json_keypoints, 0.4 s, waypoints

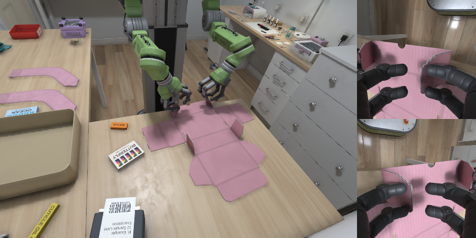R 432 -89 55, -3 47 -88, -6 88 47, 24, tips 18 -20 132, 18 20 131, -18 20 131, -18 -20 131. L 423 45 55, 3 -47 -88, -6 88 -47, 24, tips 18 20 131, 18 -20 130, -18 -20 130, -18 20 131. Base. Camera 972 -339 566, -63 30 -71, 35 93 8
{"right": {"points": [436.0, -144.8, 161.0, 433.4, -108.1, 44.7, 430.7, -69.4, 65.2], "thumb": [18.4, -20.0, 131.8], "index": [18.4, 19.9, 130.6], "middle": [-18.4, 20.1, 130.7], "ring": [-18.4, -19.8, 131.2]}, "left": {"points": [418.8, 101.7, 160.6, 421.4, 64.4, 44.5, 424.0, 26.0, 65.1], "thumb": [18.5, 19.7, 130.9], "index": [18.4, -19.9, 130.3], "middle": [-18.4, -20.0, 130.4], "ring": [-18.4, 20.1, 131.1]}, "base": [0.0, 0.0, 0.000]}

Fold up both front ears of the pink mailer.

{"right": {"points": [433.1, -117.4, 138.0, 431.6, -92.8, 18.4, 428.7, -51.1, 35.5], "thumb": [18.4, -21.4, 131.6], "index": [18.4, 20.0, 131.2], "middle": [-18.4, 20.4, 130.6], "ring": [-18.4, -20.0, 130.9]}, "left": {"points": [420.5, 72.8, 137.7, 422.2, 48.8, 18.0, 425.0, 7.4, 34.7], "thumb": [18.4, 21.0, 131.4], "index": [18.4, -20.2, 130.4], "middle": [-18.4, -20.2, 130.4], "ring": [-18.4, 20.4, 130.7]}, "base": [0.1, 0.1, 0.000]}
